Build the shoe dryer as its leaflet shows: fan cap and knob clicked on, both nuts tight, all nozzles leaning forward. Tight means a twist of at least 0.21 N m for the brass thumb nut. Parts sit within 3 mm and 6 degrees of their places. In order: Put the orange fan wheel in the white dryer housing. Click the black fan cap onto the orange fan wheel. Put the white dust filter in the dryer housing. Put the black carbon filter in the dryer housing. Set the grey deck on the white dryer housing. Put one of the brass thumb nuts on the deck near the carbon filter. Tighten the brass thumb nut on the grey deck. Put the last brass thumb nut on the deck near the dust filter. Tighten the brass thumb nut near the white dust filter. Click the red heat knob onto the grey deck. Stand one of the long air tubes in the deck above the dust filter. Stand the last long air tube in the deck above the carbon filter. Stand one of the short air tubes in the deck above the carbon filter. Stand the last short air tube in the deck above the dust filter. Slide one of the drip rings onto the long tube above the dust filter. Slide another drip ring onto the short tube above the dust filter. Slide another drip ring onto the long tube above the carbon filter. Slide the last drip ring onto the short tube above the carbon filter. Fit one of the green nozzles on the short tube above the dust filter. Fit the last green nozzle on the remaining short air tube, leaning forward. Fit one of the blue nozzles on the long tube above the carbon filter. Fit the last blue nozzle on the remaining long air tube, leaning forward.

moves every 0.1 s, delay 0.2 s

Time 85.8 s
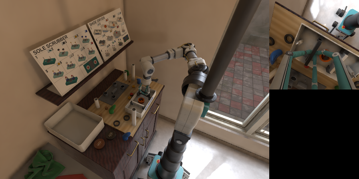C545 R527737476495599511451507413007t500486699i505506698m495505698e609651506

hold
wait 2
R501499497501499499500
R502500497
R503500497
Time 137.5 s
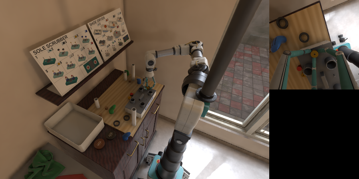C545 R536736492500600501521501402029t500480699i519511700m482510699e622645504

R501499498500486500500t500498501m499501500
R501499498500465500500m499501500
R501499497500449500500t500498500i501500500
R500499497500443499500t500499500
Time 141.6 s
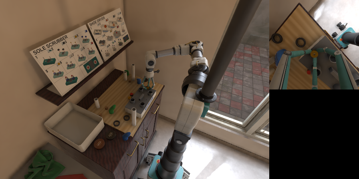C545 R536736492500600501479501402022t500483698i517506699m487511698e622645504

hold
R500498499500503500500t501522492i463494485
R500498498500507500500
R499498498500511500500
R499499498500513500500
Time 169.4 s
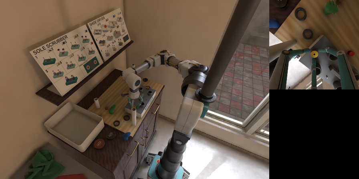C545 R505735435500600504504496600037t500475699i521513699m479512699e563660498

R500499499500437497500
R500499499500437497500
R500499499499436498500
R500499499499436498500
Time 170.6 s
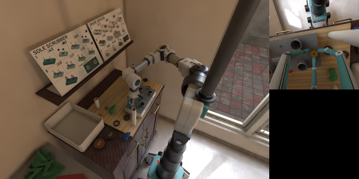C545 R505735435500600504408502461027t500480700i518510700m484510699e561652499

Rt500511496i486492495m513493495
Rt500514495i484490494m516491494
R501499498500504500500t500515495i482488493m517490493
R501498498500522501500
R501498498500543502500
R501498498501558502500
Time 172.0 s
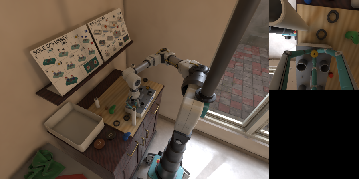C545 R505735435500600503448497586023t500482698i516509699m486509699e563658499

R500498498500564503500t500518494i475486490m522484490
R500498498501564503500t500519493i473485488m524483489
R500498498501564502500t500520493
R500498498501564502500
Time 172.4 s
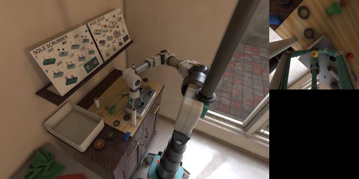C545 R505735435500600503526497597023t500482698i516509699m486509699e563661498

R500498498501564503500
R500498498501563503500
R500498498501563503500e504508499
R499498498500564503500
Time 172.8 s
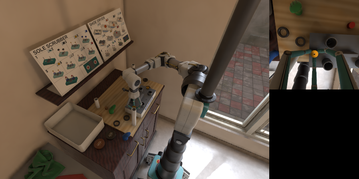C545 R505735435501600504587498548022t500483698i516510699m486509699e564665497

R499498498501564503500
R500498498501564502500
R499498498501564502500
R500498499500564502500
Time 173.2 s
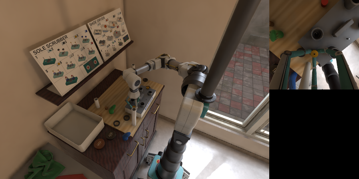C545 R505735435500600504592501462022t500483698i516510699m486509699e565670496

R500498499500564503500
R500498499501563503500
R500498499501563502500i472486488m523482489e504509497
R500498499501564502500
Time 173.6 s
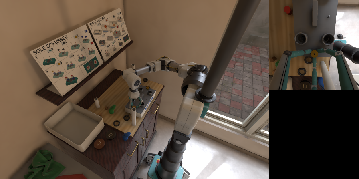C545 R505735435500600503546503411022t500482698i516509699m486509699e566674495

R500498499501561502500t500515495i479489491m517486492
R500498499501544502500t500505499i493496498m506495498
R500499499500524501500t500499500i501500500m500501500
Rt500499500i501501500m499501500
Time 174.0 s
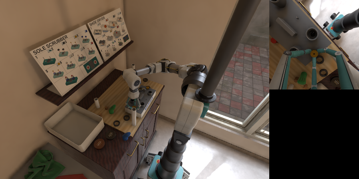C545 R505735435501600504469504405022t500482698i516509699m486508699e566678493

Rt500499500i501501500m498501500
Rt500498500i501501500m498501500
Rt500497500i502502500m497501500
Rm498501500
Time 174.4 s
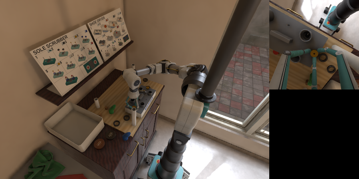C545 R504735435500600503450503414028t500479699i519510699m484510699e567679493

R501499498501496500500m497501500
R501499498501478499500t500499500m497501500
R500499498500457499500
R500499498500443498500
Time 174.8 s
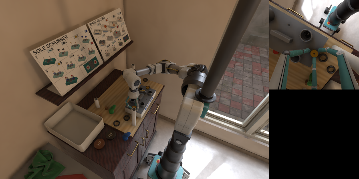C545 R505735435500600504458504410034t500476699i521512699m480512699e566679493

R501499499500438498500t500499500m499500500
R501499498500437497500
R500498498500436497500i501501500
R500499498500436497500
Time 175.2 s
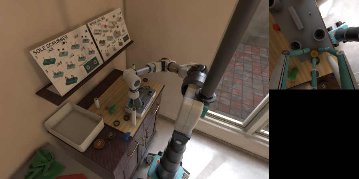C545 R505735435500600504530504405036t500475699i521512699m479512699e566674495

R501499498500436498500
R501499498500436498500
R501499498500436497500
R501498498500437497500
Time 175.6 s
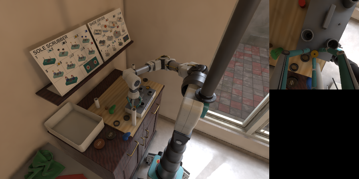C545 R505736435500600504585502447037t500475699i522513699m479512699e565671496

R501499498499437497500
R501499498499437498500e502485506
R501499499500436498500
R501498499500436498500
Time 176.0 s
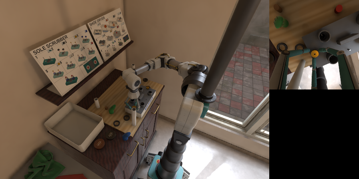C545 R505736434501600504594498533037t500475699i522513699m479512699e564666497

R501499499500436497500
R501499499500436497500
R501499499500437497500
R501499499500437497500
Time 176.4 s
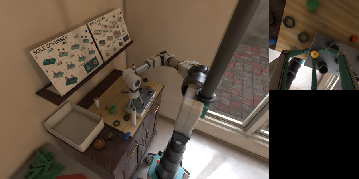C545 R505736434500600504551496586037t500475699i522513699m479512699e563662498

R501499499499436498500
R501499499499436498500
R501499499500436497500
R500499499500436497500
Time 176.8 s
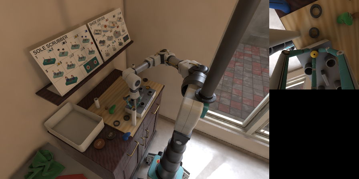C545 R505736435500600504473496596037t500475699i522513699m479512699e562659499

R499498499500436497500
R500499499500437498500e502488503
R500498499500437498500
R500499499500437497500
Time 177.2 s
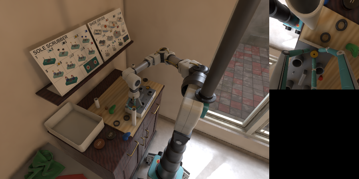C545 R505735435500600504408499539037t500475699i522513699m479512699e562655499

R500499499500440497500t500502500i498499500m501499500
R500499499500456498500t500507500i496497500m503498500
R500499499500476499500t500504500
R500499498500491500500t500504500i496498500m503498500
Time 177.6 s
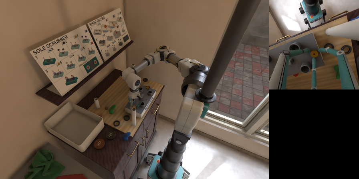C545 R505736435500600504403501474035t500477699i521512699m479512699e561653499

R500499498t500504500i496498500m503498500
Rt500499500i499500500m503498500
R500499499500500500500t500501500i499499500m500501501
Rt500509497i489493496m509495497
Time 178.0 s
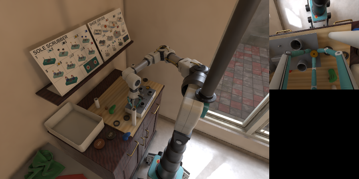C545 R505735435500600504408501461027t500480699i518510700m483509699e561652499

Rt500517494i479488491m519489492
R501499499500504500500t500520493i475486489m522487490
R501499499500522501500t500515495i480489492m517490493
R501498499500543502500
R501498498501557502500
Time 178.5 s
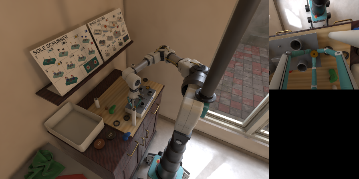C545 R505736435500600504407502464022t500482698i516509699m486509698e561652499

R501498498501562502500t500514496
R500499498500564502500
R500498498500564503500
R501498498500564503500e505504501
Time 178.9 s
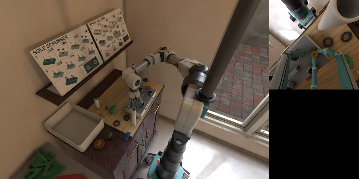C545 R505736435501600504409499541023t500482699i516509699m485509698e562656499

R501498498501563503500
R500499498501564502500
R500499498501564502500
R500498498500564503500
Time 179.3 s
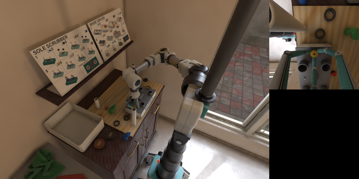C545 R505736435501600504466497594023t500482698i516509699m486509698e562658499

R500498498501564503500
R500498498501564503500
R500498498501563503500m516489494
R500498498501563503500
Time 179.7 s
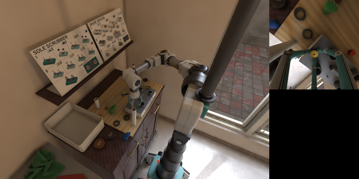C545 R505736435501600504535496594023t500482698i516509699m485509698e563661498

R500498499500564503500
R500498498500564502500
R500498499500564502500
R500498498501564502500e503507499
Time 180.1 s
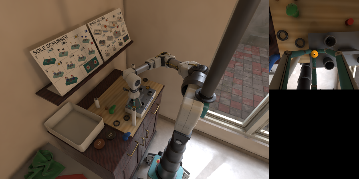C545 R505736435500600503592499540023t500483698i516510699m485509699e564665498

R500498499501564502500
R500498499501563502500
R500498499501563502500
R500498499501564503500m517489493
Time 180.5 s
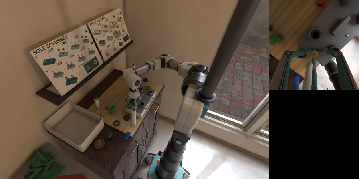C545 R505736435500600503593501462023t500483698i516510699m485509699e565668497

R500498499501564503500
R500498499501564502500
R500498499500564502500t500514495i479487491m518488492
R500498499500564502500i480488492m516488493
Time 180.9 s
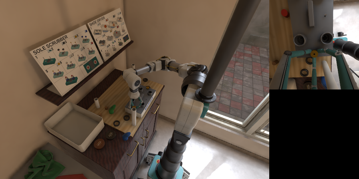C545 R505736435500600504528503404023t500483699i516510699m485509699e566674495

R500498499501560502500t500510497i485491495m512491496
R501498499501543502500t500504499i495497498m504497499
R500499499501524501500t500499500i500501500m499500500
Rt500499500i501501500m499501500
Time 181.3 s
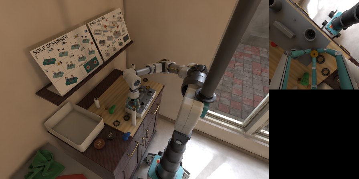C545 R505736435500600503463503407023t500482699i517509699m485509699e567678493

Rt500498500i500501500m498501500
Rt500498500i501501500m498501500
R501499498500500500500t500497500i502502500m497501500
hold
R501499498500496500500m498501500
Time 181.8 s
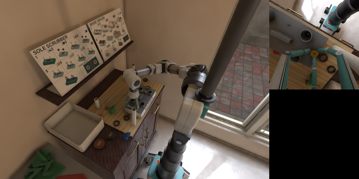C545 R505736435500600504451504413031t500479699i520511700m482511699e567680493

R500499498500478499500t500498500m498501500
R500499498500457498500
R500499499500443498500i501500500
R500499499500438498500m499500501e500482508
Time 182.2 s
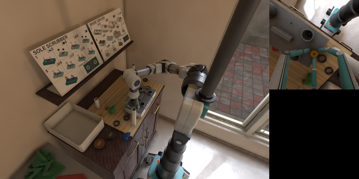C545 R505736435500600504465504407035t500476699i521512700m480512699e567679493

R500499498500437498500t500499501
R500499498500436497500m499500500
R500499498500436497500
R501499498500436497500
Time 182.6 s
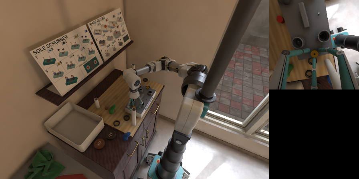C545 R504736435500600504540504408037t500475700i522512700m479512700e566674495

R501499498500437498500
R501499498500437498500
R501498498499436498500
R501498498499436497500
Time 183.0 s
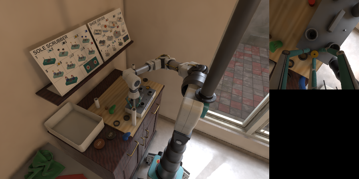C545 R505736435500600504597501474037t500475700i522512700m478512699e564668496

R501499499500436497500
R501499499500437498500
R501499499500437498500
R502499499500436498500
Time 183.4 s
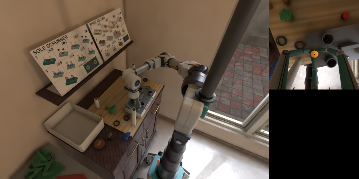C545 R505736435500600504590498543037t500475700i522512700m478512699e564666497

R501499498500436497500e501487505
R501499498500436497500
R500499499500437497500
R501499499499437497500
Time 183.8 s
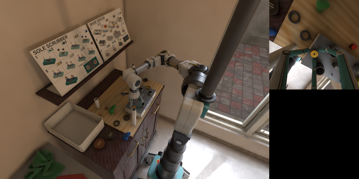C545 R505736435500600504532496595037t500475700i522512700m478512699e563662498

R501498500499437498500
R501499500500436498500
R500499499500436498500
R500499499500436497500
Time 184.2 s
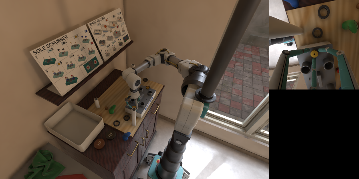C545 R505736435500600504446497584037t500475700i522512700m478512699e563657499

R500499499500436497500
R499498499500436498500e500489502
R500499498500437498500
R500498498500440498500t500504500i497498500m502499500
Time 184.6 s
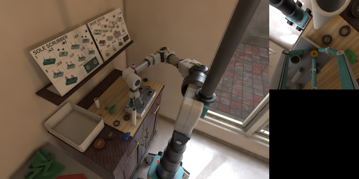C545 R505736435500600504402499520037t500475700i522512700m478512699e562654499

R500499498500457498500t500506500i495497500m504498500
R500499499500476499500t500506500m504498500
R501499499500491499500t500505500i495497500m504498500
R501499499t500501499i499500499m504498500
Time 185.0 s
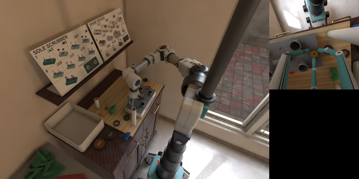C545 R505736435500600504407501463029t500480700i518510700m482511699e561652499

Rt500503499i498498499m501499500
Rt500511496i487492495m510494496
Rt500517495i479487492m518490493
R500499499500503500500m516491494
R500499498500522501500t500516495i480486492m517491493
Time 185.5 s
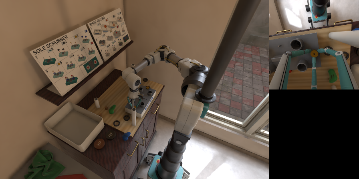C545 R505736435500600504408502461025t500482699i517511700m484509699e561652500

R501499498501543502500
R501499498501558502500m516491494
R501499498501562503500t500515495i479486492
R501499498500564503500e505506500
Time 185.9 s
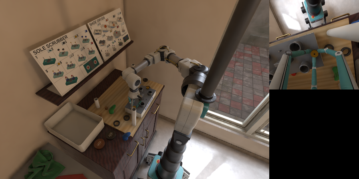C545 R505736435500600504401501484023t500483699i517511699m486509698e561653499

R501498498500564503500
R500499498500564503500
R500499497500564502500
R500499497501564502500
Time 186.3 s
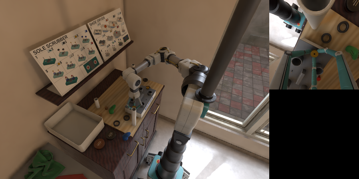C545 R505736435500600504419498559023t500483699i517510699m486509699e562656499

R500499498501564502500t500516495i478485491m518490493
R499498498501563503500t500515495i479485491m517491493
R500499498501564503500
R499499498501564503500t500517494i477483490m519489492
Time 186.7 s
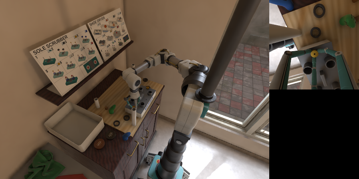C545 R505736435501600504496496600023t500483699i517510699m486509699e563660498

R499499498501564503500t500519493i474482488m522488491e504507500
R499498499501564503500t500514496i479485491m516491494
R499498499501564503500t500516495i476483490m519489493
R499498499500564502500t500519494i473482488m522487491
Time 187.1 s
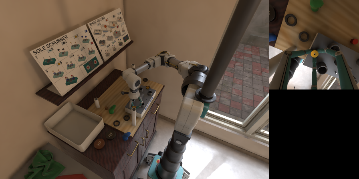C545 R505736434500600504569497573023t500483699i517510700m486509698e563664498

R499498499500563502500t500521492i471481486m524486489
R500499500501563502500t500521493
R500498500501564503500
R500498500501564503500i472481487
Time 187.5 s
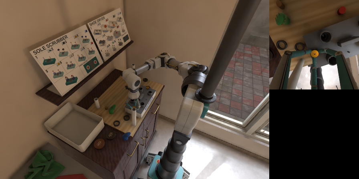C545 R505736434501600503600499501022t500483699i517510700m486509698e564668497

R500498500501564503500
R500498500501564502500e504508498
R501498500500564502500t501517494i475483489m519489492
R501498499500564502500t501519494i473482488m522487491
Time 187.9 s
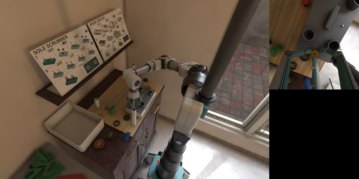C545 R504736435500600504577502437022t500484699i517510700m487509698e565671496

R501498499500564503500t501520493i470481486m523486490
R501498499501563502500t501518494i472482487m520488491
R501498499501560502500t501515496i478486491m516490494
R501499499501543502500t500505499i492495498m506497499
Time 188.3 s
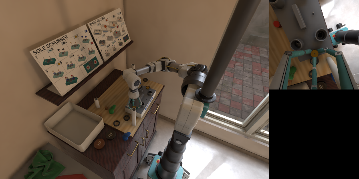C545 R504736435500600503498503400022t500483699i517510700m487509698e567676494

R501499498500524501500t500499500i501500500m500501500
Ri501501500m499501500
R501499498500503500500t500499500i501501500m498500500
Rt500499500i501502500m498500500
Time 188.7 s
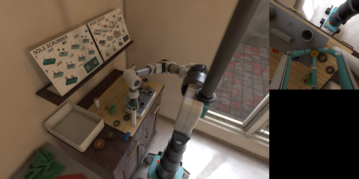C545 R505736435500600504451503413026t500481700i519510700m485510699e567679493

Rt500496500i503502500m496502500
Rt500495500m496502500
Ri501500500
R500499499500486499500m498501501
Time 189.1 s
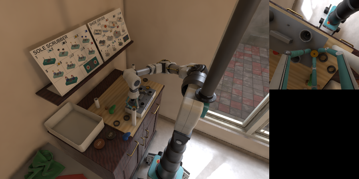C545 R505736435500600504450503413033t500478700i521513700m482512699e567679493

R500499498500465499500
R500499498500447498500m499500500
R500499498500439498500
R500499498500437498500
